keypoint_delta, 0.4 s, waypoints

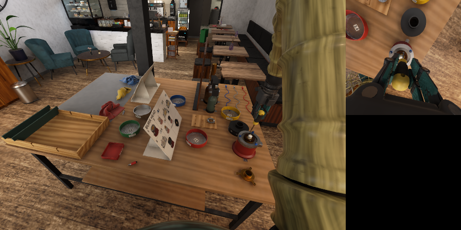R 487 524 632, 0 100 0, 100 0 -4, 31. Base. Head -16 40. Camera 818, 0 64 77, 100 0 0

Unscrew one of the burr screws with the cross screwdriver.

R498503498537499482462499517 B500500500 E500500
